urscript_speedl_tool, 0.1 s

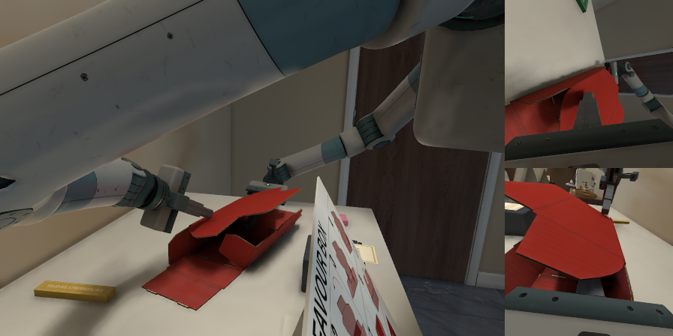R -1 374 868, -39 42 -82, -90 -1 43, 0. L -106 284 720, 47 50 73, 27 -87 42, 0. Base. Camera 393, 0 23 97, 100 -2 0

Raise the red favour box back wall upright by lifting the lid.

speedl(in_tool([0.000, 0.000, 0.000, 0.00, 0.00, 0.00]), a=5) # right
rq_move(255) # right
speedl(in_tool([0.135, -0.013, -0.059, -0.28, -0.07, 0.03]), a=5) # left
rq_move(255) # left
set_base([0.000, 0.000, 0.00])
